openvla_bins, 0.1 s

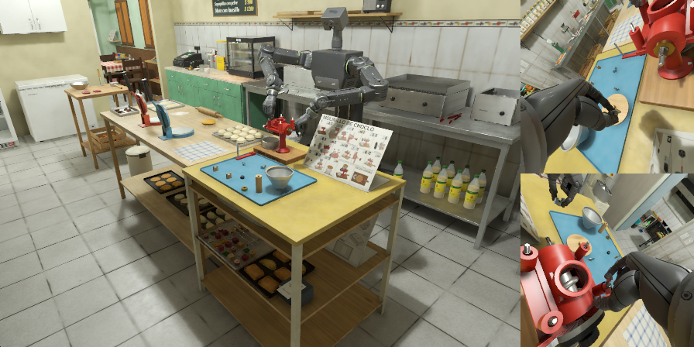R 65 -324 1964, 3 91 42, -35 40 -85, 23, tips 12 15 104, 14 65 105, 6 37 62, -8 34 55, -18 32 50. L 209 -201 1783, 3 91 42, 100 -2 -4, 3, tips 14 -28 105, 15 -49 106, 5 -38 52, -9 -36 47, -18 -35 43. Base. Camera 765, -3 -91 -42

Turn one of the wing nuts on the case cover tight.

126 128 128 128 128 128 76 128 128 128 128 128 128 128 128 128 128 128 128 128 128 128 128 128 128 128 128 128 0 128 128 128 128 128 128 128 128 128 128 128 128 128 128 128 128 128 128
